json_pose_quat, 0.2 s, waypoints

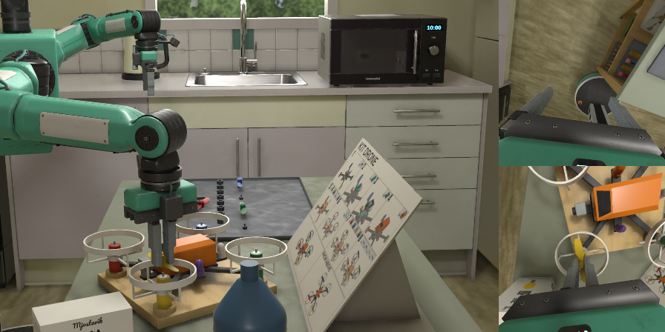R 299 -876 904, -1 0 -100, 94 35 0, 11. L 417 276 1023, 0 0 -100, 0 -100 0, 110. Base. Camera 158 -2013 1341, 24 94 -24, 97 -25 -1
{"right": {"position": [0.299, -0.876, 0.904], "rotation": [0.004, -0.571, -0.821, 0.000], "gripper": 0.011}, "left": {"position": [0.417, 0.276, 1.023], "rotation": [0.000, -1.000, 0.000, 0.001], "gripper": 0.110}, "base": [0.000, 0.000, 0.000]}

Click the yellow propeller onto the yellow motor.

{"right": {"position": [0.299, -0.876, 0.902], "rotation": [0.004, -0.570, -0.822, 0.000], "gripper": 0.000}, "left": {"rotation": [-0.001, -1.000, 0.000, 0.001]}}
